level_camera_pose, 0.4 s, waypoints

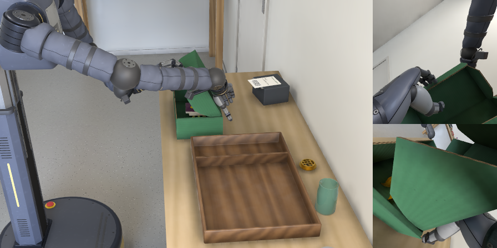R 132 909 1608, 40 92 5, -12 0 99, 85, tips 15 -3 124, 22 97 125, 4 97 125, -13 97 121, -28 98 106. L -40 815 1675, 96 26 -7, -26 97 2, 55, tips 15 -15 125, 21 -81 126, 4 -88 124, -12 -87 120, -27 -80 110. Base. Camera 1786, -1 51 86, 100 2 0
R533727652540592505488500599085t500500500i500500500m500500500r500500500l500500500 L490704669596526493474597502055t500500500i500500500m500500500r500500500l500500500 B500500500

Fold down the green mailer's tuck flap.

R533728652540591505487500599086t501500499i500500501l500499500 L485694669574567495433574504048t500500499i500505499m500509501r499508501
